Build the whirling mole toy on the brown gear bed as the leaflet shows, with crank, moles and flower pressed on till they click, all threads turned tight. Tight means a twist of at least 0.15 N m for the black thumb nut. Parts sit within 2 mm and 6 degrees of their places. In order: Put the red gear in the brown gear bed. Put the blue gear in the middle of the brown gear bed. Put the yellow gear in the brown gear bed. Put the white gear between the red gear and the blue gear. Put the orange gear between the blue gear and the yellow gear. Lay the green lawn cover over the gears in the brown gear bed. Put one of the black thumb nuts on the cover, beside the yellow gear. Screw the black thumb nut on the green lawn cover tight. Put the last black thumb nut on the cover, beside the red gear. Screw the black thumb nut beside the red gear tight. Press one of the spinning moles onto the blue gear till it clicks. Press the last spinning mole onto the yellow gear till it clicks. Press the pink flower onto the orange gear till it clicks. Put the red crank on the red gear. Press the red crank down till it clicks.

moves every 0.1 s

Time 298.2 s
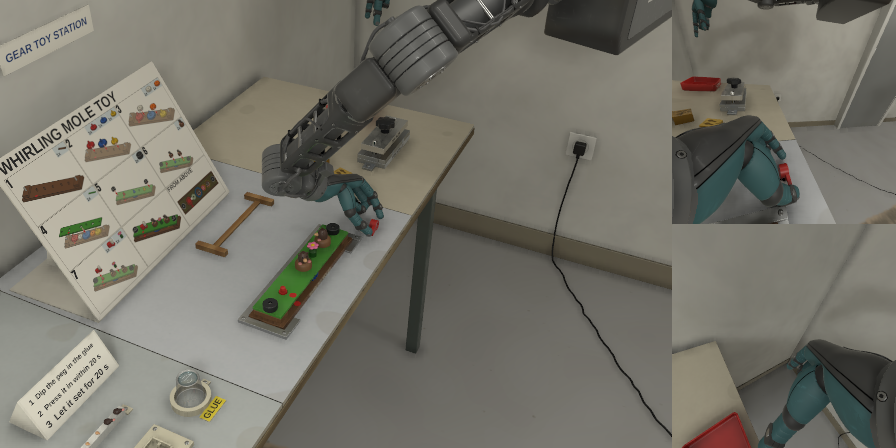C537 R524667683480595475486522596072t515488623i516605624m506544575r490540566e618610714 L520713534559576473459500409026t515482624i515425625m506457574r490460566e529610499

L499508500
L500504500
hold
Lt500494500i500505500
hold
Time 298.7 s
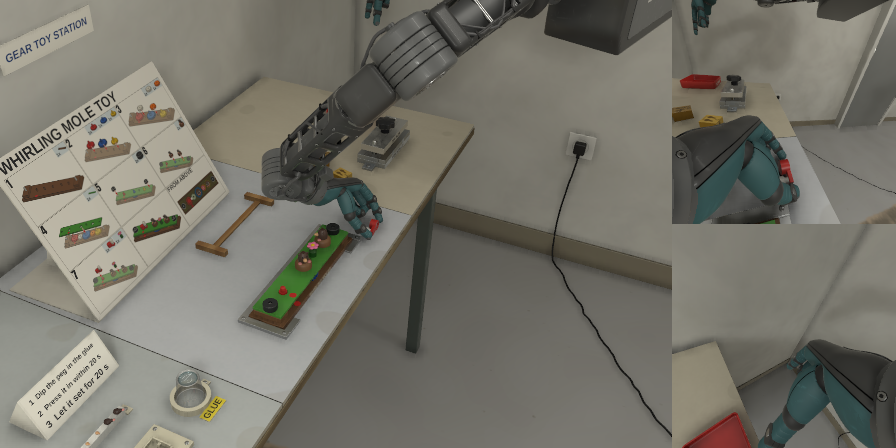C537 R524667683480595475486522596072t515488623i516605624m506544575r490540566e618610714 L520714534559576473459499409023t516480625i515427625m506457574r490460566e529612500

L500501500500499500500i500505500
Lt499495500i499505500
Li499505500
Lt499498499i500502499
Lt499494498i501506498m500500499r500500499
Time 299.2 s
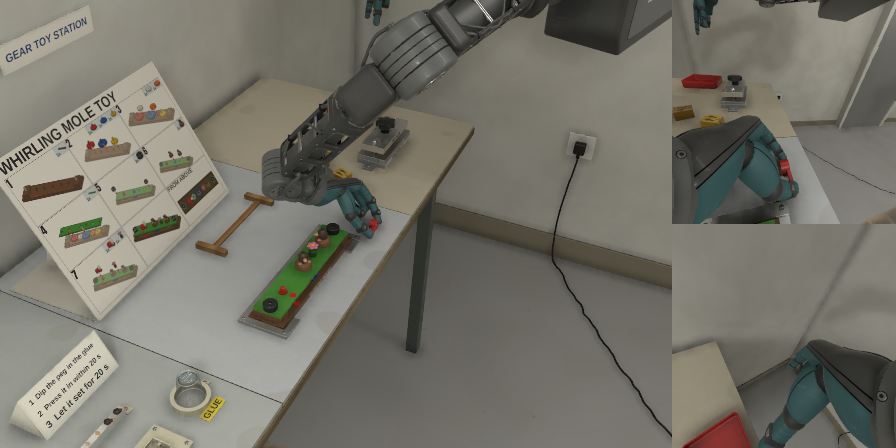C537 R524668683480595475486522596072t515488623i516605624m506544575r490540566e618610714 L520714534559576474460499408019t516477625i515430625m506457574r490460566e529612500

Lt500489497i502510497m500500497r500500497
Lt500492499i501507499
Lt499496500i500504500m500500497r500500497
Lm500500497r500500497
Lt499495499i500505499m500500497
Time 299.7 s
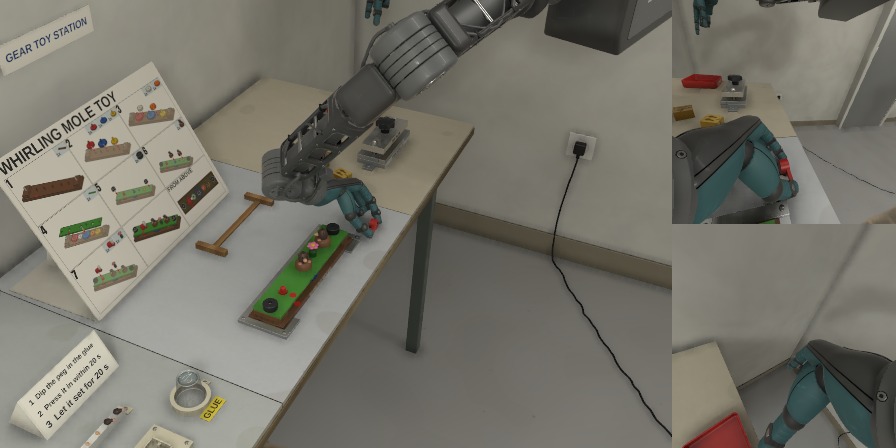C537 R524667683480595475486522596072t515488623i516605624m506544575r490540566e618610714 L520714534559576474460499408018t516476625i515430626m506456569r490460561e529612500

Lt500494499i501507499m500500497r500499498
L500499500t500491498i501509498m500500497r500499498
L500493499m500500497r500499498
L499486497i501509498r500499497
L497478495499498503500t500489498i501511498m500499498
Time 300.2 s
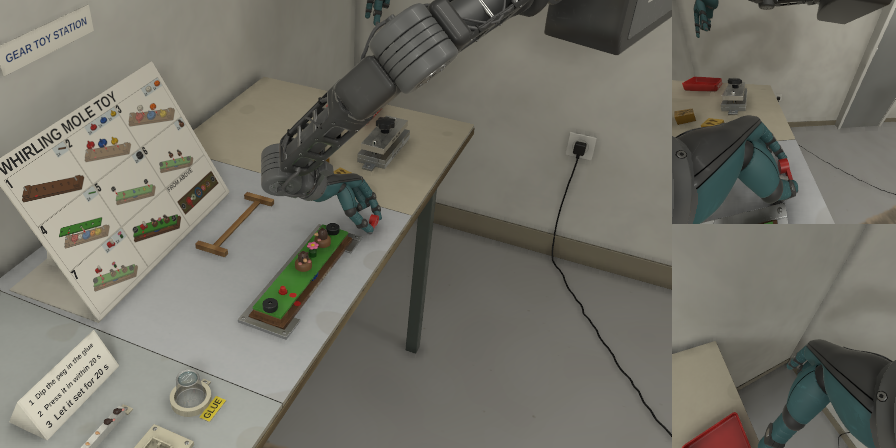C537 R524668683480595475486522596072t515488623i516605624m506544575r490540566e618610714 L520710533559577474460499408017t516476624i515431625m506456565r490458558e529609499

L496474495498496506500r500499498
L496473494498494509500
L497477493498493512500
L495480490497492514500m500499499
L493483488497492514500
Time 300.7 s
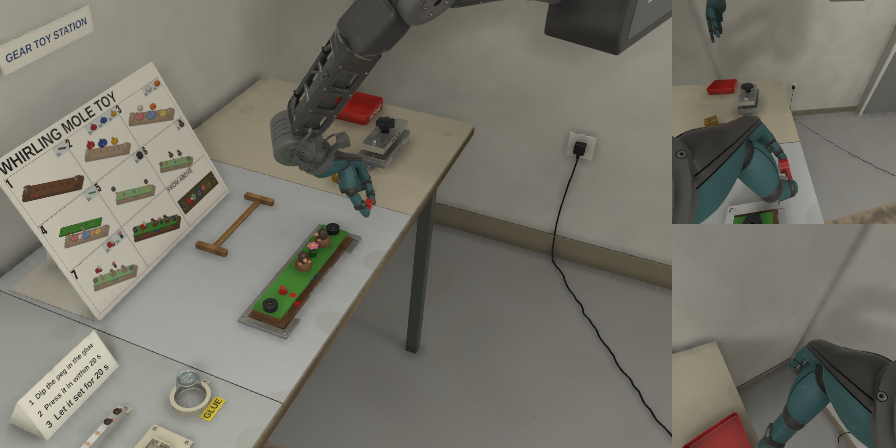C537 R524667683480595475486523596072t515488623i516605624m506544575r490540566e618610714 L516698529544586476473487405018t515476624i515431626m506455563r490457556e529583500

L491486486497491515500e513464499
L490489485497491515500e518471494
L489493483497491516500e520478492
L489496482496491516500e520483491
L488498482496491515500e521488489
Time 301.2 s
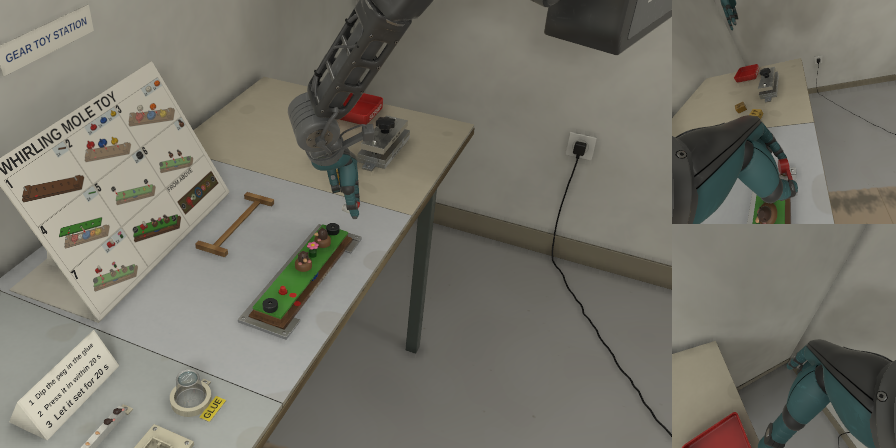C537 R524667683480595475486523596072t515488623i516605624m506544575r490540566e618610714 L510694520522594476494476403018t515476624i515431626m506455563r490457556e538568497

L488499482497491515500e521492488
L488500482497491516500e522494488
L488500482496491516500e523495488
L488500483496491516500e523498488
L488500482496491516500e523500488
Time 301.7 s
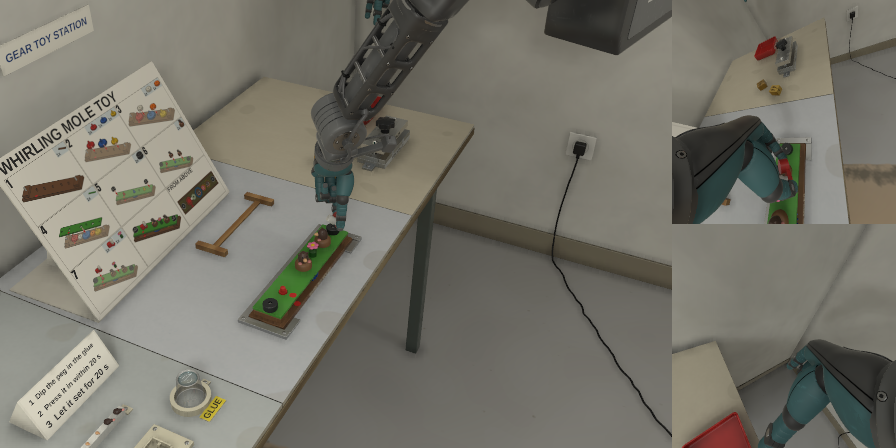C537 R524668683480595475486523596072t515488623i516605624m506544575r490540566e618610714 L503694510499596471518472406018t515476624i515431626m506455563r490457556e549566491

L488500482496491516500e522503488
L488500482497491516500e522505488
L488500483497491516500e522507488
L488501482496491516500e520509489
L488501483496491516500
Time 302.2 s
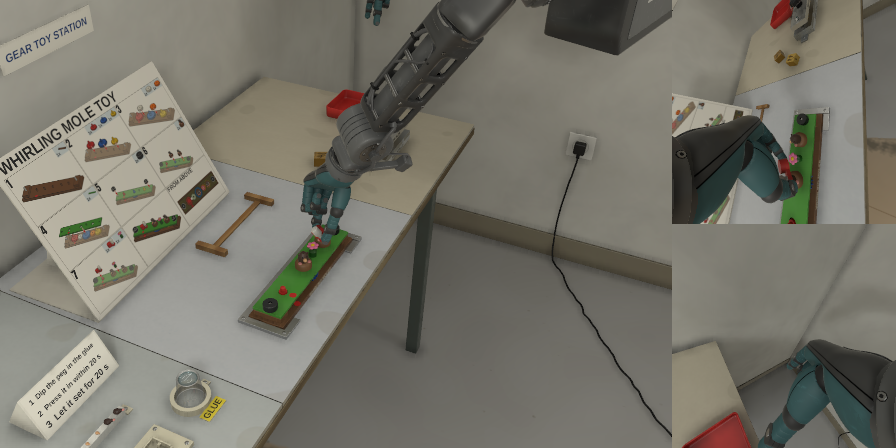C537 R524668683480595475486523596072t515488623i516605624m506544575r490540566e618610714 L496694500477590463541475412018t515476624i515431626m506455563r490457556e561569485

L488500483496491516500
L487500482497491516500e511511493
L487501482497491516500e510513493
L487502483497491516500e508515493
L487503482496491516500e505516494
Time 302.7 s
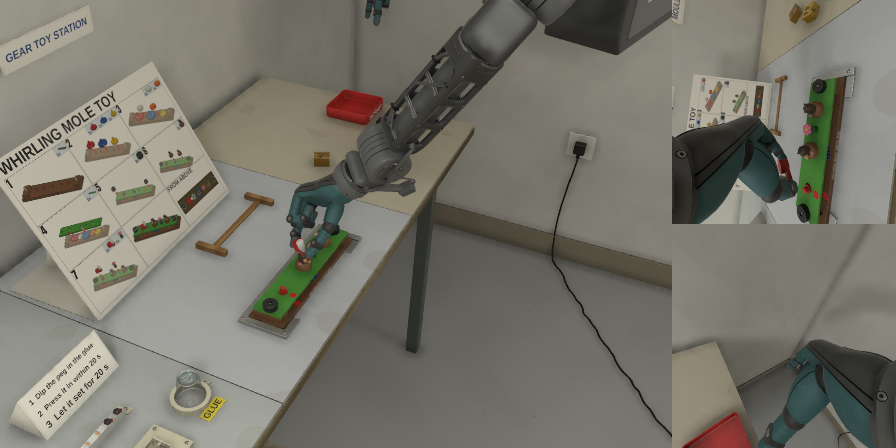C537 R524667683480595475486522596072t515488623i516605624m506544575r490540566e618610714 L488694491460578453561485422018t515476624i515431626m506455563r490457556e567575481

L487504483496491515500e501520495
R500500500 L488506484496491515500
L490509486497493513500
L492513490498494510500
L494517493498495508500
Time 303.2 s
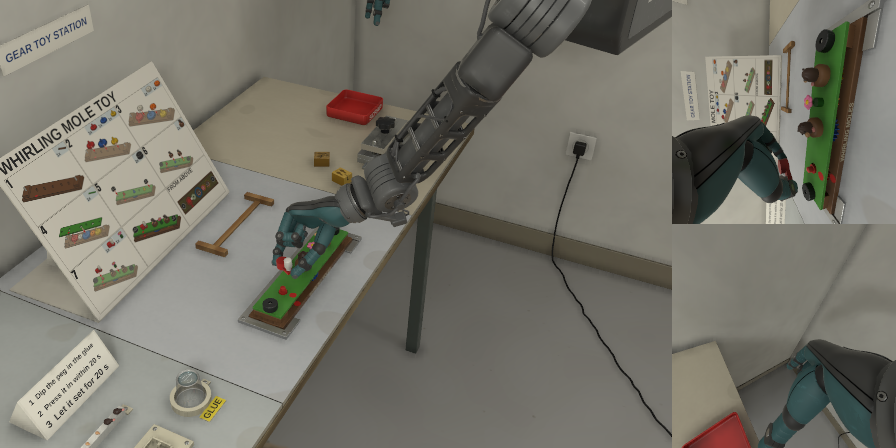C537 R525667683480595475486522596072t515488623i516605624m506544575r490540566e618610714 L483699483450565443573496432018t515476624i515431626m506455563r490457556e566585479

L497520497498496506500e484519502
L499518499e485515503
L500515500500499501500t502489497e485509504
L500508499e490504503
hold
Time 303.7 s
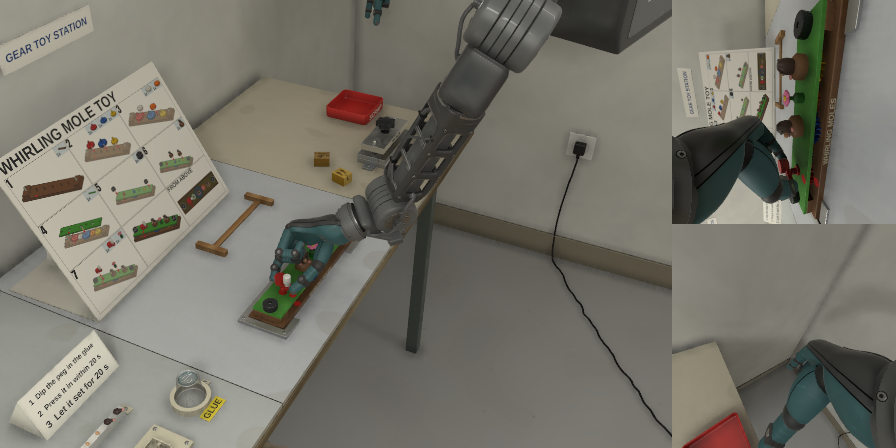C537 R524667683480595475486522596072t515488623i516605624m506544575r490540566e618609714 L482706482449562441575499434018t516475624i515431626m506455563r490457556e558592480

hold
hold
hold
L501500499
L502500498t500490498e496496502
L502500497e493496503
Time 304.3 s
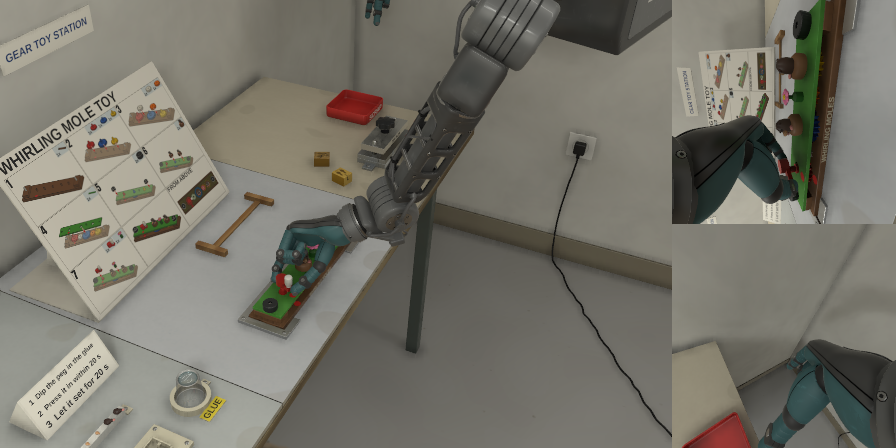C537 R525668683480595475486523596072t515488623i516605624m506544575r490540566e618610714 L483706482449562441575499434018t516475624i515431626m506455563r490457556e558591480

L501500497e493497503
L501500496499500500500e493496503
L501501497e493497503
L501500497e496496502
L501500497e496497502
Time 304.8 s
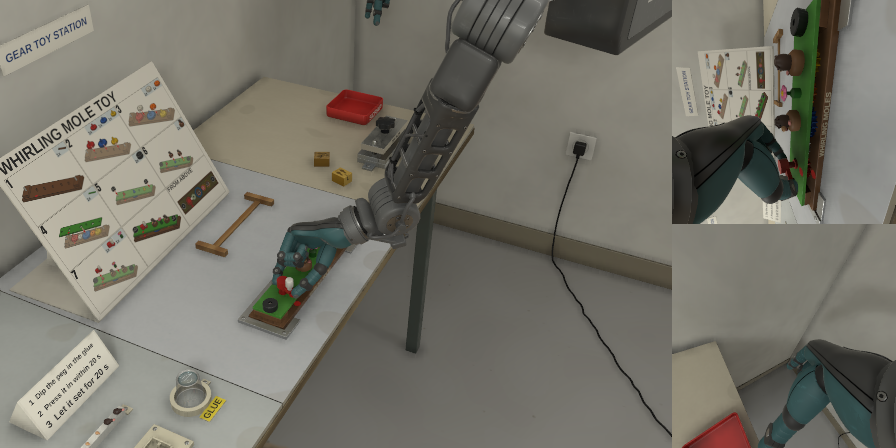C537 R524668683480595475486522596072t515488623i516605624m506544575r490540566e618610714 L483706480449562440575498433018t516475624i515431626m506455563r490457556e554589482

L502502498e493499503
L501504499e491499504
L500506500e491501504
L500506500e491502504
L500507500t500487497i502513496e489502505
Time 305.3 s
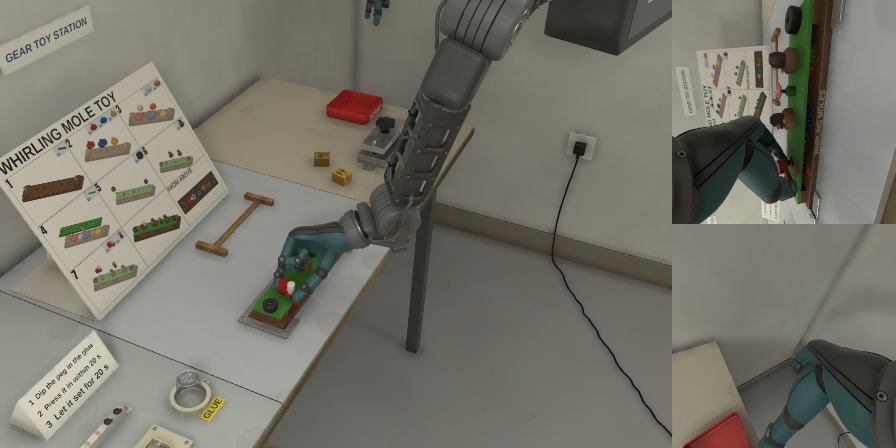C537 R524667683480595475486522596072t515488623i516605624m506544575r490540566e618610714 L483707479448561440575498433017t516475624i515432625m506455563r490457556e550589484

L501507501t501485497i503516496e489504505
L501504501t500488497i502513496
Lt501488497i502513496
Lt502486496i503515495
L502501500t502486495i503516494
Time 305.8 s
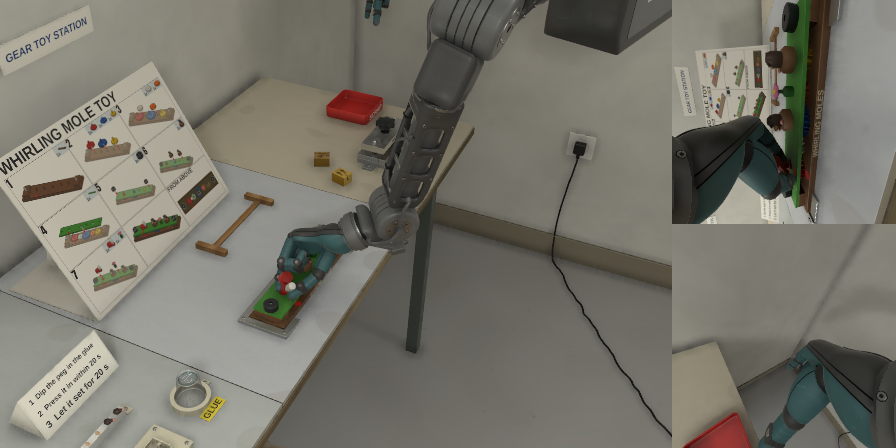C537 R524667683480595475486522596072t515488623i516605624m506544575r490540566e618610714 L483708480448561440575499434005t515466623i516438624m506455562r490457556e548590485

Lt502483494i503519493
Li503518494
L504501499t501492497
Lt501491497i503518494
Lt501490497i503519493
L504502499499500500500
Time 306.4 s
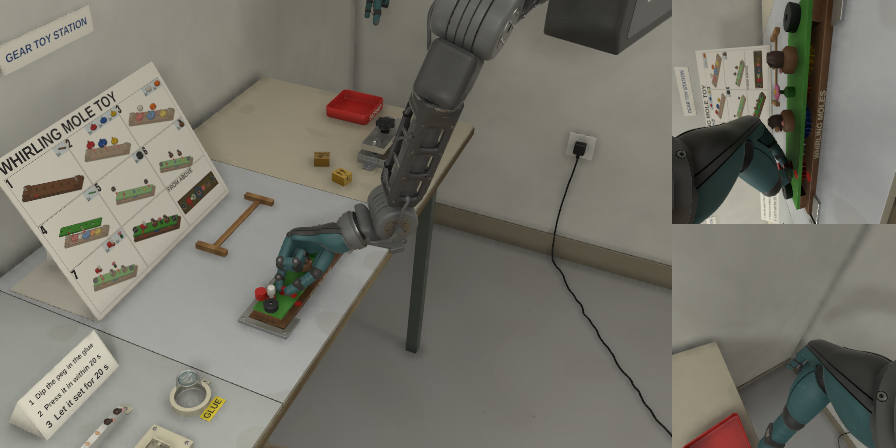C537 R524667683480595475486522596072t515488623i516605624m506544575r490540566e618609714 L482708480448561441575499433000t516458621i516440624m506455563r490457556e548590485

L504502499496500501500t501489496i504520492
L504503499494500502500i504521492e490504505
L505503499493500503500t501488495i503521492e487504507
L502501500500500500500e500499500
hold
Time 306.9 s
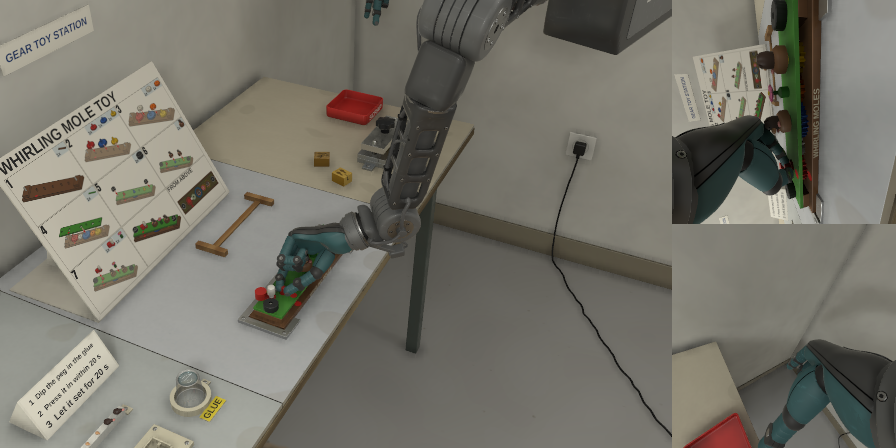C537 R524667683480595475486522596072t515488623i516605624m506544575r490540566e618610714 L482707480445556437574498433000t517459622i517441625m506455563r490457556e545591486

hold
L501501500500500499500
hold
L502500499
Li502518493
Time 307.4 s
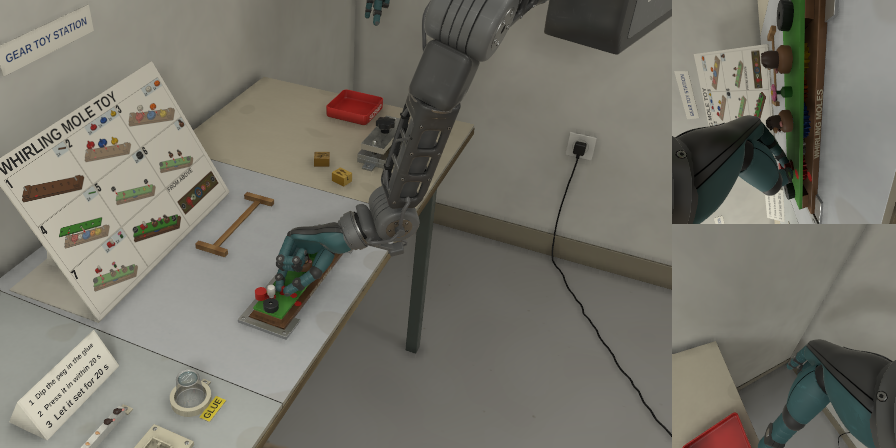C537 R524667683480595475486522596072t515488623i516605624m506544575r490540566e618609714 L482708480446557438575498433000t517459622i517441625m506455563r490457556e546591486

Lt500494498i501508497
Lt500501500i501500500
Lt500503500i501498500
Lt500505500i500496500
Lt499516502i499487500m500500502r500501503
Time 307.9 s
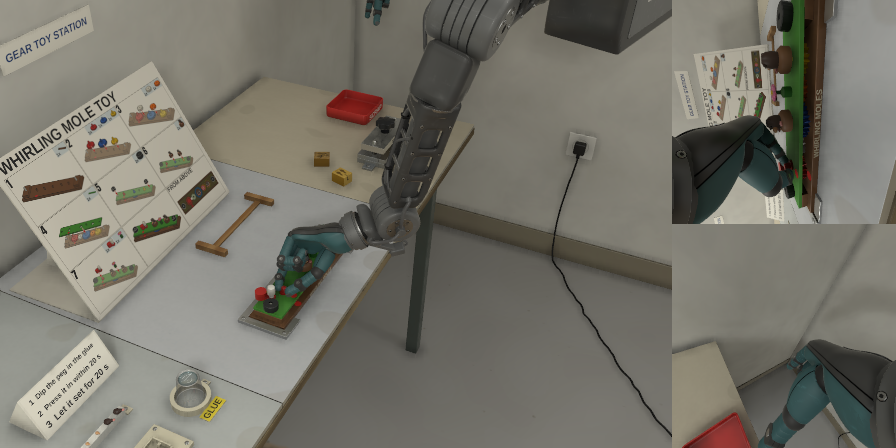C537 R524667683480595475486522596072t515488623i516605624m506544575r490540566e618609714 L482708480446557438575498433001t516462622i517437625m506455563r490457556e546590486

Lt499518502i499483500m500502507r500502506
Lt499516502i499488500m500500506r500502507
Li499496500m500500506r500501506
Li500501500m500500505
Lt500502500r500500502
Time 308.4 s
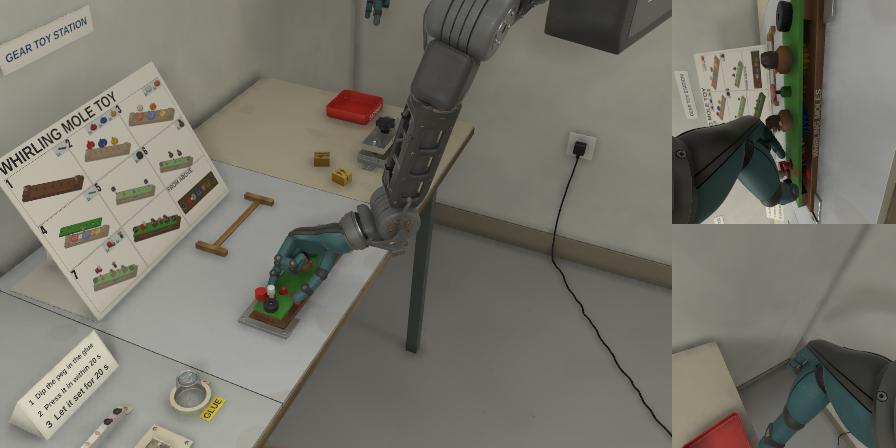C537 R524667683480595475486522596072t515488623i516605624m506544575r490540566e618609714 L483708480446557438575498433026t515481624i515423625m506455571r490460565e546590486

Li500501500m500501503e495498503
Lr500500501
hold
L500499500
L501494500
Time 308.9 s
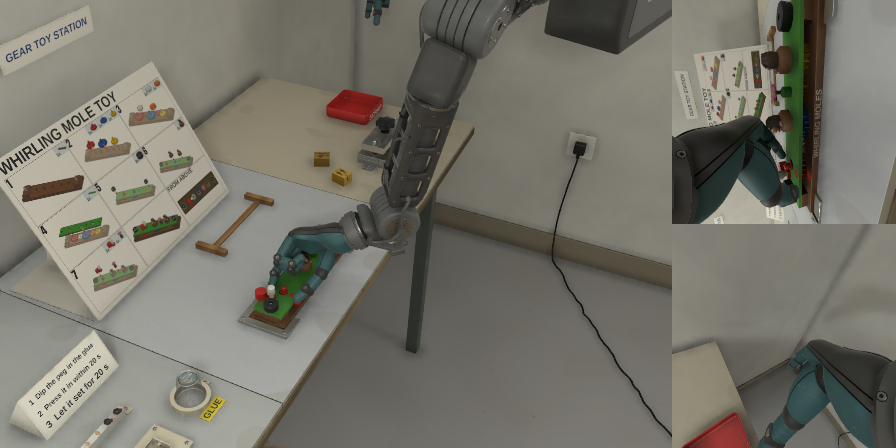C537 R524667683480595475486522596072t515488623i516605624m506544575r490540566e618609714 L482707480446557438575498433026t515482624i515424625m506457574r490460566e545590486

L500487500
L500485500503503498500
L499488499508507495500
L499491497511509492500
L499493497512510491500
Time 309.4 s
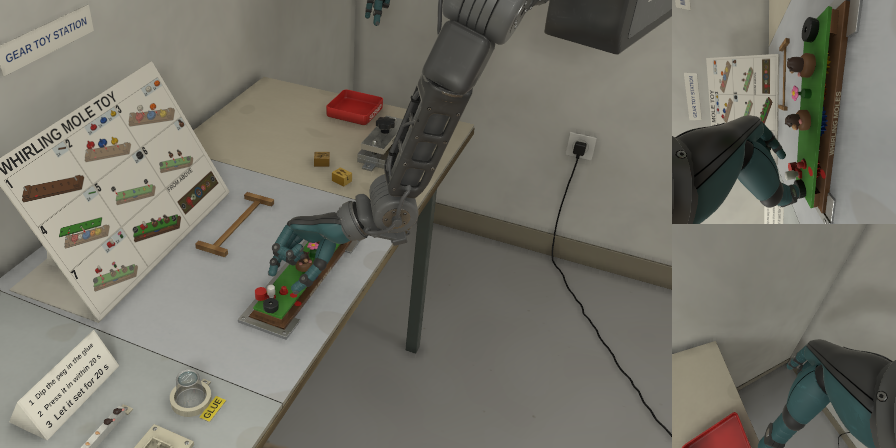C537 R524667683480595475486523596072t515488623i516605624m506544575r490540566e618609714 L482702480446566448569500428026t515482624i515424625m506457574r490460566e552583484

L500494497512511491500
L500494497512511491500
L499494497512511490500
L498495498513511490500
L498496499513510490500
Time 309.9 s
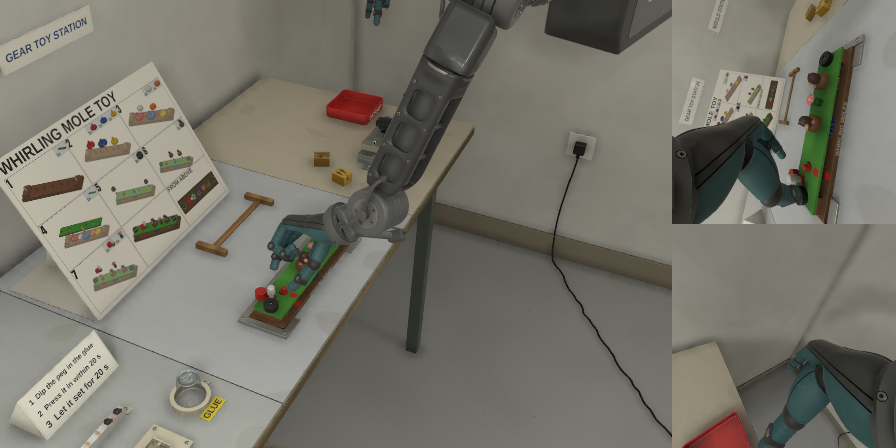C537 R524667683480595475486522596072t515488623i516605624m506544575r490540566e618609714 L482699480451584475554506416026t515482624i515424625m506457574r490460566e551579485

L499496499513510491500
L499496499513511491500
L498497499513511490500
L497497499513510490500
L497497499513510490500
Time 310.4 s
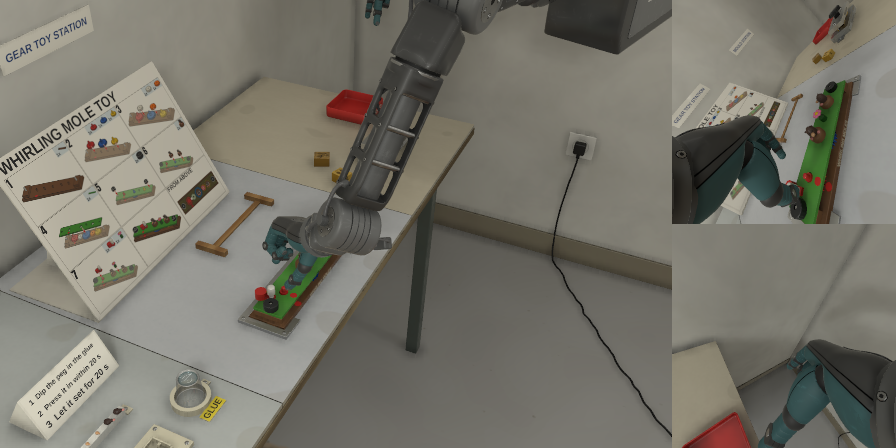C537 R524667683480595475486522596072t515488623i516605624m506544575r490540566e618609714 L481697480465594504539518410026t515482624i515424625m506457574r490460566e541584490

L496497499513510491500
L495498499512510491500
L496500500510509492500
L496502501508507494500
L497502501505504497500
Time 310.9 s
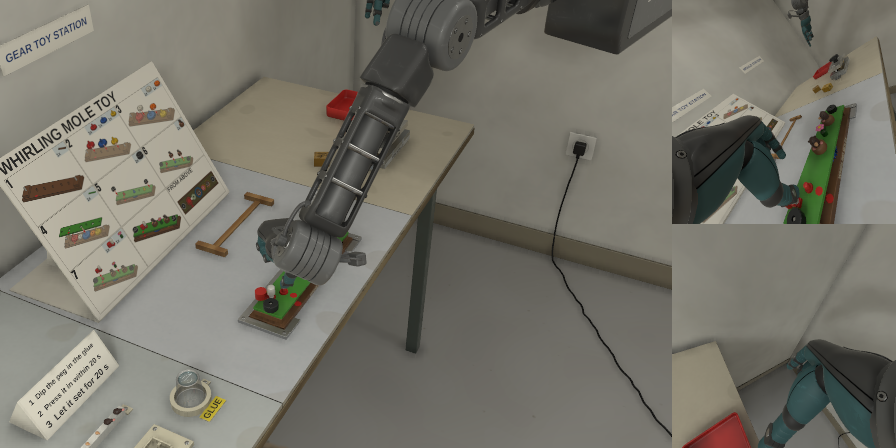C537 R524667683480595475486522596072t515488623i516605624m506544575r490540566e618609714 L480697481483595527527531409026t515482624i515424625m506457574r490460566e534600494

hold
hold
hold
hold
Lt508497501i500496500m500500502
Lt533481497i500479499m499499519r500501510
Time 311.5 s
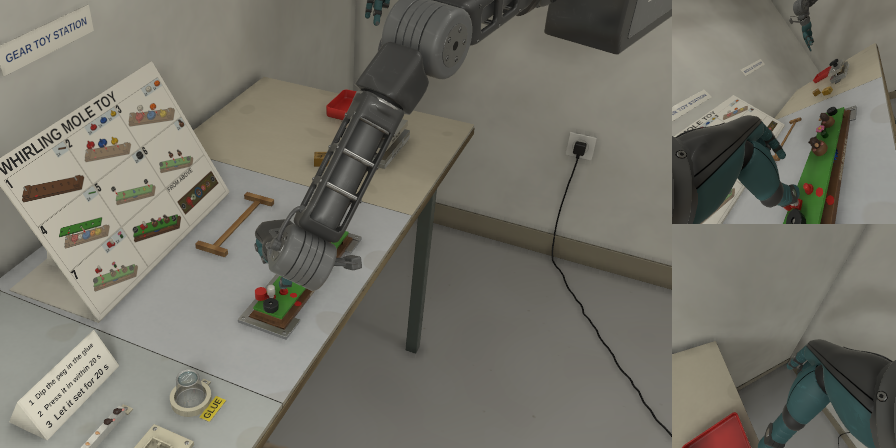C537 R524667683480595475486522596072t515488623i516605624m506544575r490540566e618609714 L480697481483594529527533409026t517481624i515423625m506457574r490460566e533602495

Lt550459483i505454489m498465548r498486540
Lt545441466i508446478m498411539r494440552
Lt514435455i509456475m499395506r493405527
Lt489450463i508477482r494410491
Lt490475480i504492492m501476486
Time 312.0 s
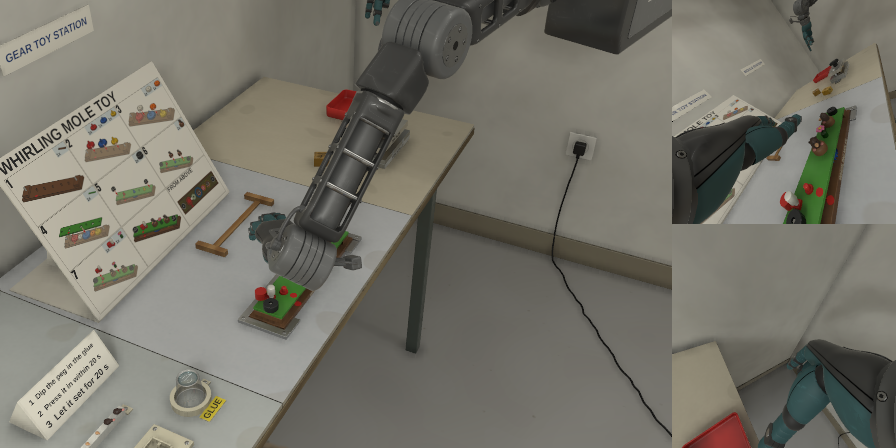C537 R524667683480595475486522596072t515488623i516605624m506544575r490540566e618609714 L480697481483594529527533409034t567406580i524360601m504355610r483373612e533602495

Lt494493495i500504504m500496497
Lt498509507i493529522m499522514r501511508
Lt491523513i491563529m499574513r503560521
Lt480537512i493581519m502599479r507595494
Lt468544500i498564504m503575455r507584460
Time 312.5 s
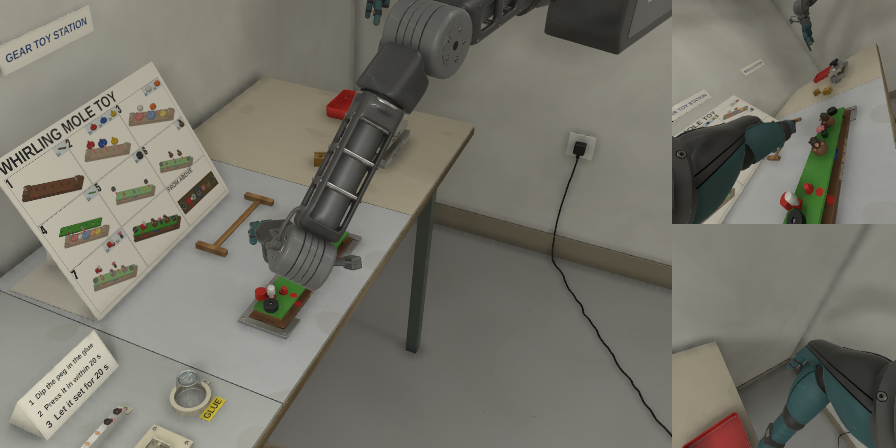C537 R524667683480595475486522596072t515488623i516605624m506544575r490540566e618609714 L480697481483594529527533409000t551419587i516416629m503424620r481417619e533602495

Lt471535493m503532459r509543452
Lt482521494r503509469
Lt493508496m500502493
Lt494505498i500498501r500500494
Lt495502502i499495501
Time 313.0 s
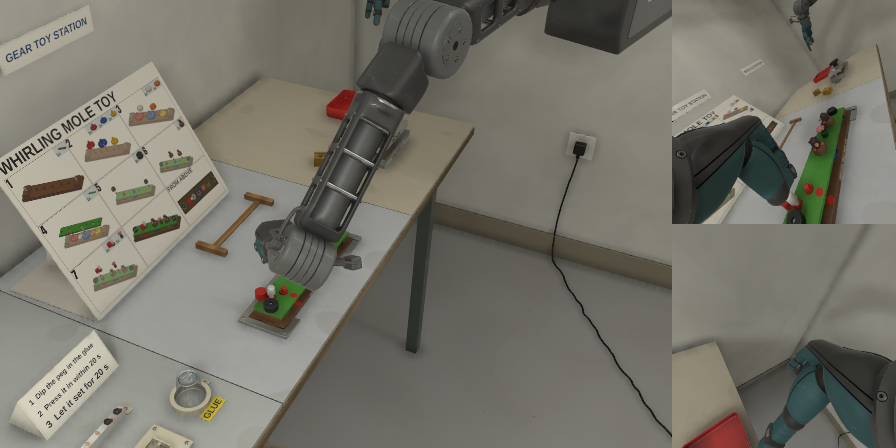C537 R524667683480595475486522596072t515488623i516605624m506544575r490540566e618609714 L480697481483594529527533409000t526455584i517452624m506456576r490460567e533602495

Lt497505521i497480504
Lt495526538i497458503
Lt492550535i497449498
Lt493548519i500459496
Lt495533502
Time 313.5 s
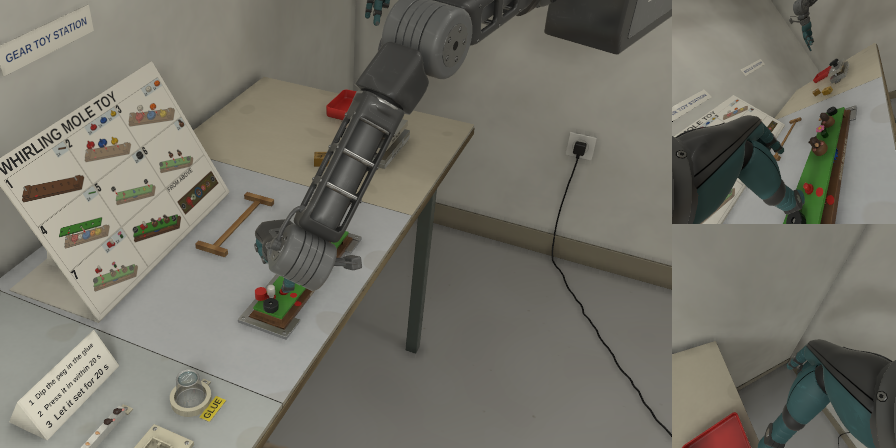C537 R524667683480595475486522596072t515488623i516605624m506544575r490540566e618609714 L480697481483594529527533409052t517498625i514405627m506457575r490460566e533602495

Lt498514498
hold
hold
hold
hold
L500497500500498500500t500494501i500506501
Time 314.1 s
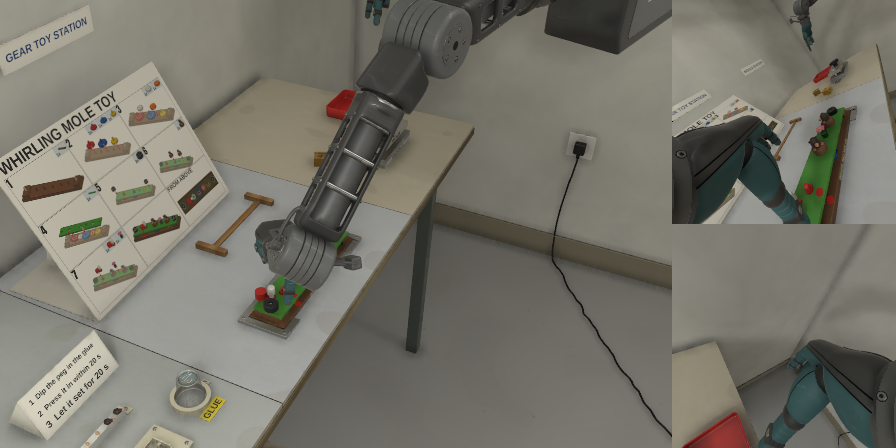C537 R524667683480595475486522596072t515488623i516605624m506544575r490540566e618609714 L480697481483594529527533409071t515512623i515395624m506457575r490460566e533602495

L499493500499496499500t500484501i500518502
L498493500499491499500t500484501
L497496500499485499500t500488500i500514500
L498499500498482498500t500487500i500511500
L498500500498482498500t500486500i500512500
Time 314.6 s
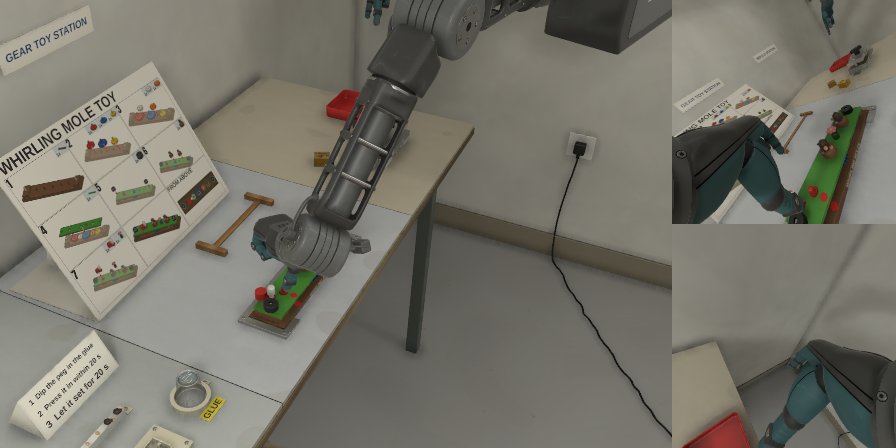C537 R524667683480595475486522596072t515488623i516605624m506544575r490540566e618609714 L479695481480595523545530416041t515493624i515416625m506457575r490460566e537593492

L497500500498482498500t500487500i500512500
L497500501498481498500t500490500i500512500
L498500501498481498500t500491500i500505500
L498500500498482498500t500498500i500505500
L497500500498482498500t500497500
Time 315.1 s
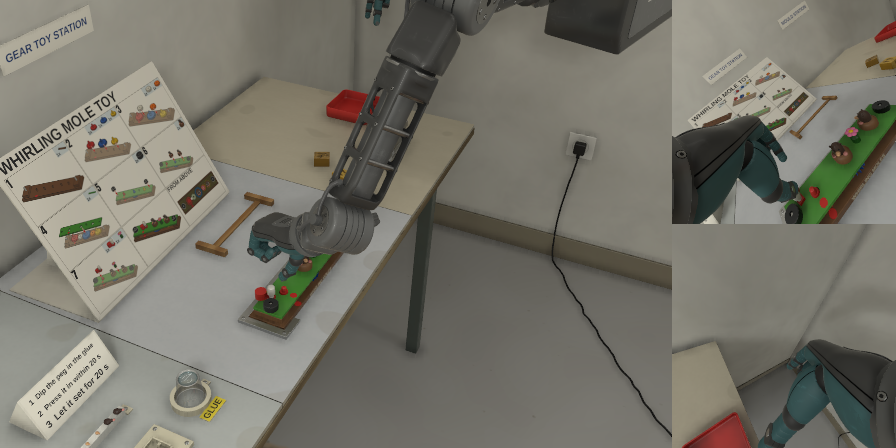C537 R524667683480595475486522596072t515488623i516605624m506544575r490540566e618609714 L477695481477597512572525435019t515477625i515429626m506457575r490460566e542583490

L497500500499482497500i500504499m500500499
L498501501499482497500t500490498i501511498m500500497r500500498
L498501500499482497500t500496499i500504499m500500499r499500500
L497500500499481497500t500501500i500497501m500500501r500500501e514493494
L497500500499481497500i499494501
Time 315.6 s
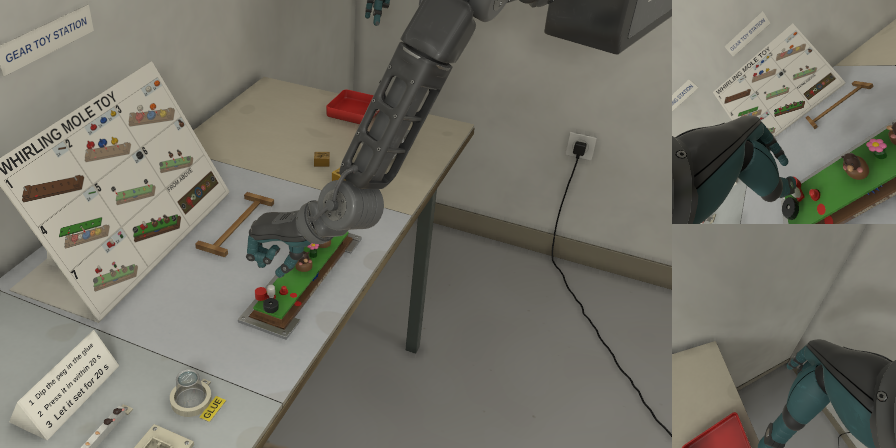C537 R524667683480595475486522596072t515488623i516605624m506544575r490540566e618609714 L476696480480598503590520462010t515472624i516436625m506457573r490460565e547577488

L497500500499482498500t500503501
L497501500500482498500
L497501500500482497500
L498501501501482497500e497495503
L498501501501482497500
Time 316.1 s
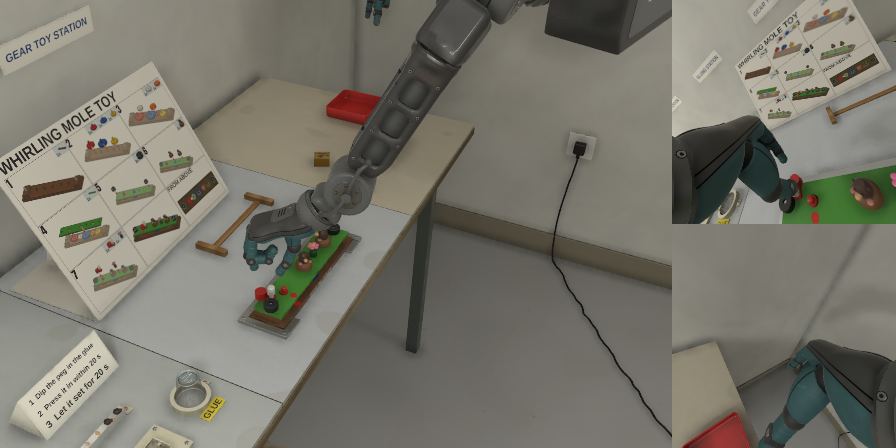C537 R525668683480595475486522596072t515488623i516605624m506544575r490540566e618609714 L475696480484599497599516494015t515475624i515432625m506457574r490460566e552576486

L497502500501481497500
L497502499501481497500
L498502499501482497500
L499501499500486497500
L499501499500490498500
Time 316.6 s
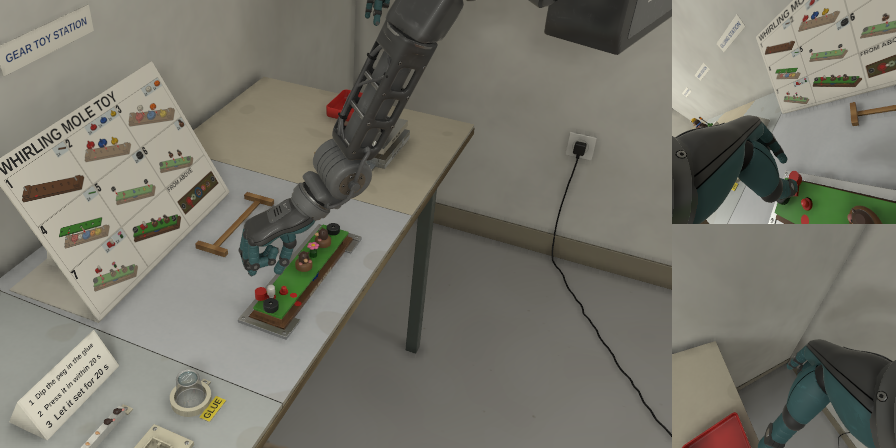C537 R524667683480595475486522596072t515488623i516605624m506544575r490540566e618609714 L474697480491599494596510525015t515475624i515432625m506457574r490460566e542572493

L499500498500491499500e485495513
L499499497500492499500e478492521
L499500499500492499500e472493527
L499501499501492499500e470494531
L501502499501492499500e469497535
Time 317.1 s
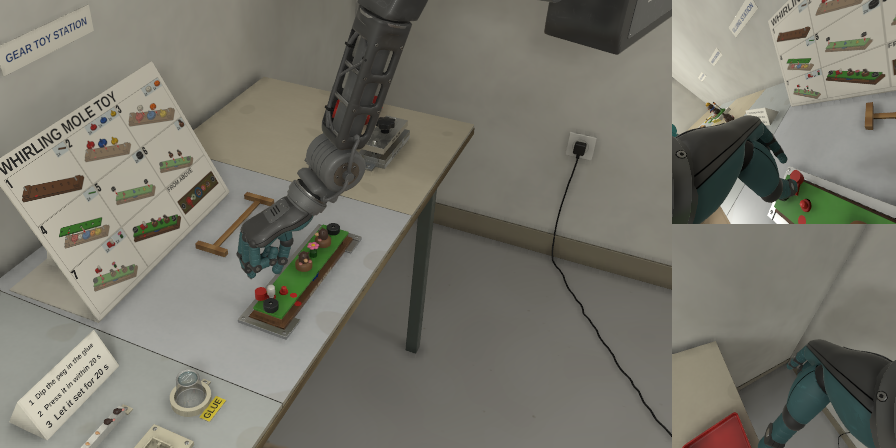C537 R524667683480595475486522596072t515488623i516605624m506544575r490540566e618609714 L473696480493600494592509539015t515475624i515432625m506457574r490460566e530569504

L501501498500491499500e470499538
L501502499500491498500e472501539
L500502498501490498500e471505544
L500502498501487498500e470511550
L500502499501485498500e472515554
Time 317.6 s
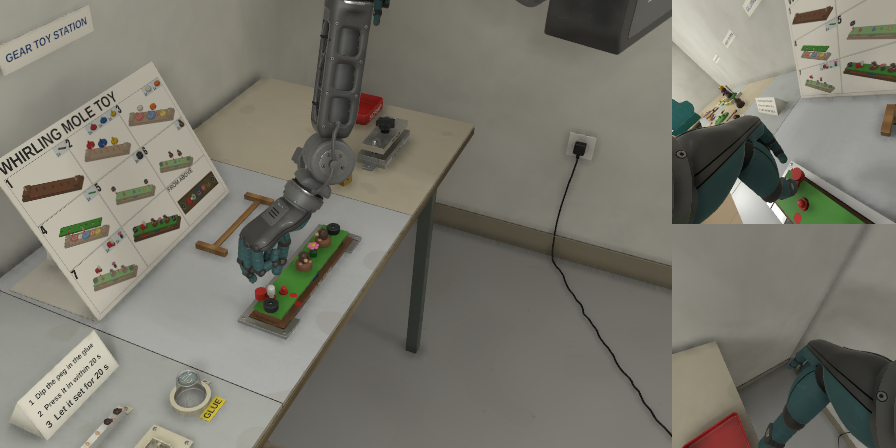C537 R524667683480595475486522596072t515488623i516605624m506544575r490540566e618609714 L472697479496600495583506555015t515475624i515432625m506457574r490460566e515570526

L499503499502483498500e477518551
L499503498502481498500e484517541
L499503498502481498500
L499502498501482498500
L499503498501485498500
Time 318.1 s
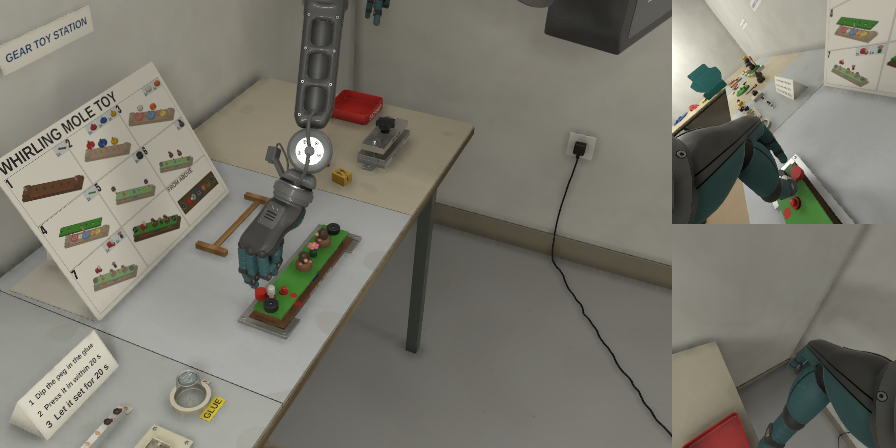C537 R524667683480595475486522596072t515488623i516605624m506544575r490540566e618609714 L472699479500600498562501579015t515475624i515432625m506457574r490460566e507578546

L499504499502489498500
L500503499
hold
L500500500500500500500
hold
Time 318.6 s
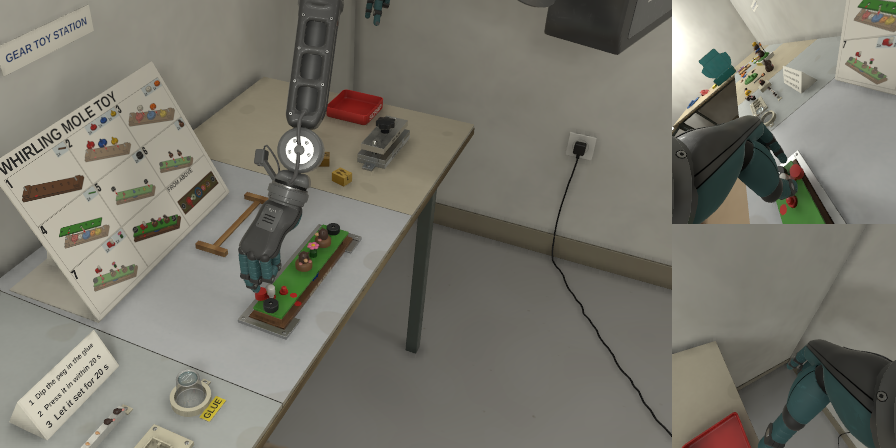C537 R524667683480595475486522596072t515488623i516605624m506544575r490540566e618609714 L472700479502600500554499584015t515475624i515432625m506457574r490460566e507579546

L500499500500500501500
L501497500501501503500
L501494500503503505500
L501495499505505508500
L501497498508506510500
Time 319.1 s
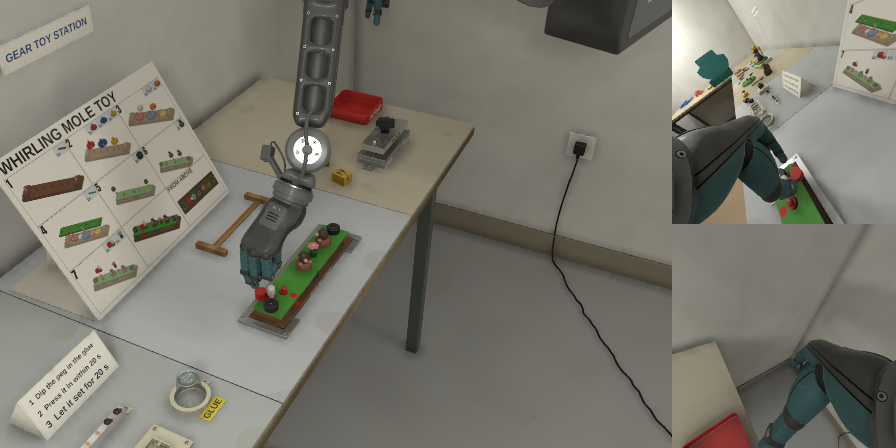C537 R524667683480595475486522596072t515488623i516605624m506544575r490540566e618609714 L471698479495600504557499582015t515475624i515432625m506457574r490460566e508576542

L503502498510507512500e513494458
L503506499510508513500
L502508500509507512500
L500507500507505509500
L500504499
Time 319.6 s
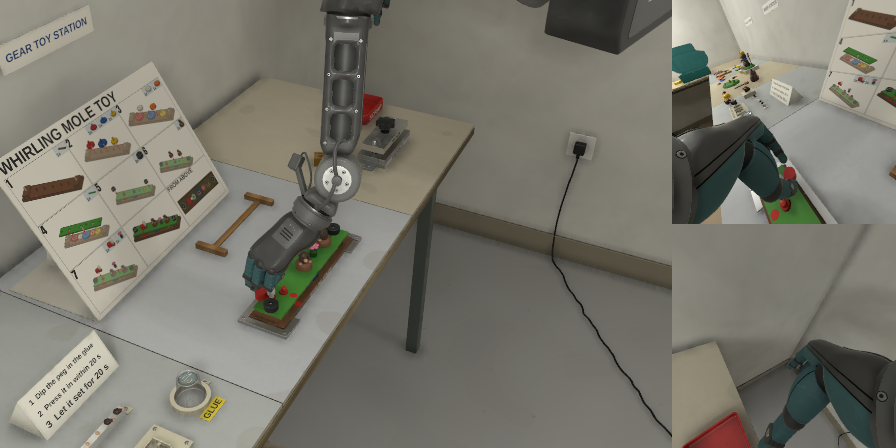C537 R525667683480595475486523596072t515488623i516605624m506544575r490540566e618609714 L472700479477595521567499574015t515475624i515432625m506457574r490460566e515576523

L500501500501501501500
hold
hold
L499503498500500501500
L497506497e503506491
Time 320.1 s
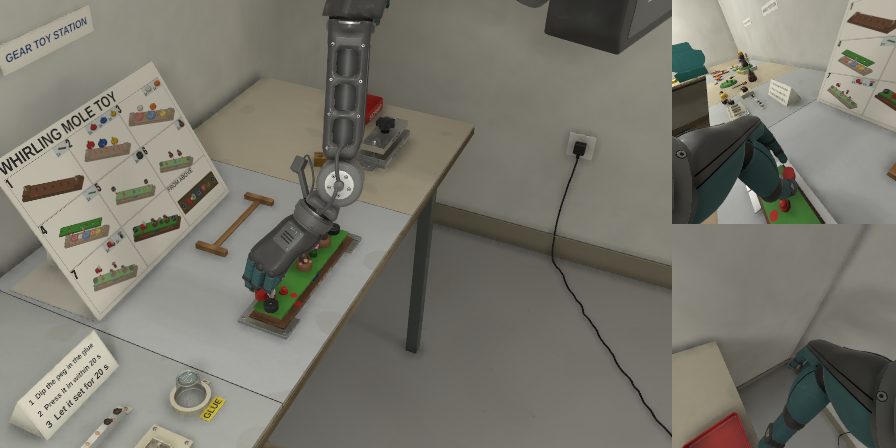C537 R524667683480595475486522596072t515488623i516605624m506544575r490540566e618609714 L472701479476594523568499574015t515475624i515432625m506457574r490460566e515577521

L498508497499500501500e505506488
L498508498499500501500e505505489
L499508499
L499507500
L500505500
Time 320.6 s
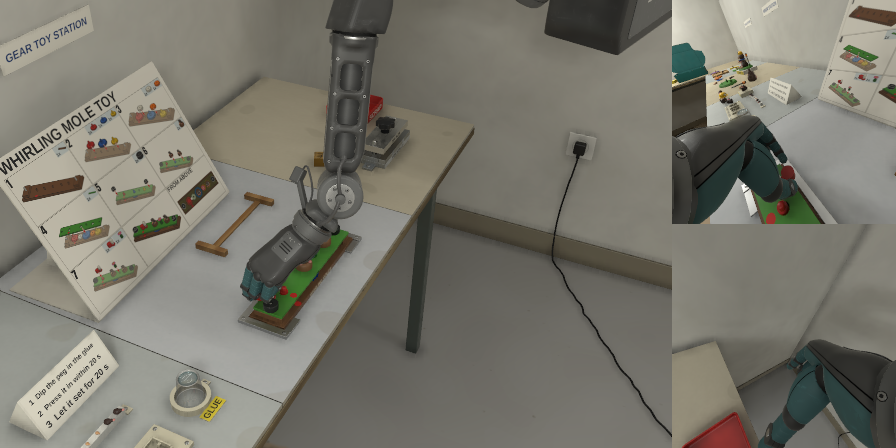C537 R524667683480595475486522596072t515488623i516605624m506544575r490540566e618610714 L471705478475594522568501574015t515475624i515432625m506457574r490460566e517580517

hold
hold
Lt500494500i500504500
hold
Lt500494500i500504500
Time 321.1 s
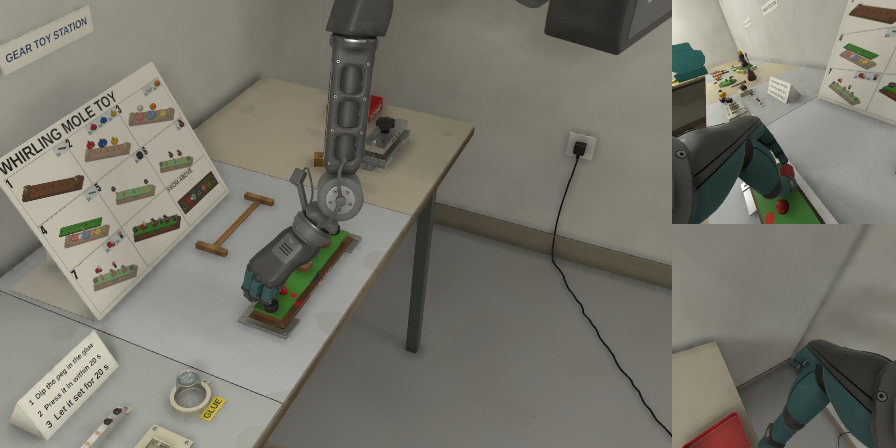C537 R524667683480595475486522596072t515488623i516605624m506544575r490540566e618610714 L471706478475594522568501574009t515470625i515435625m506457574r490460566e517581516

Lt500495500i500505500
Lt500495500
Lt500498499i500502499
Lt500494498i501506498m500500498r500500498
Lt500492497i501508497m500500497r500500497
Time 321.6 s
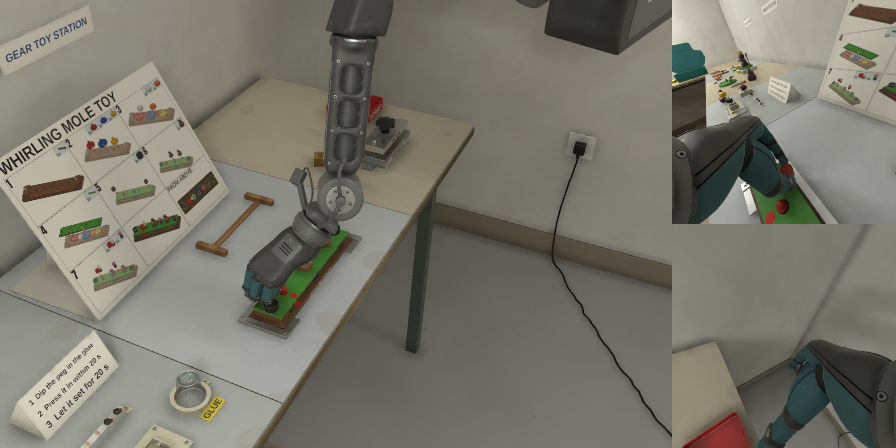C537 R524667683480595475486522596072t515488623i516605624m506544575r490540566e618610714 L471706478475594522568501574006t515468624i515437625m506457573r490460565e517581516

hold
Lt501492498i501508498m500500497r500500497
Lm500500497r500500497
Lt501491498m500500497
Lm500500497r500500497
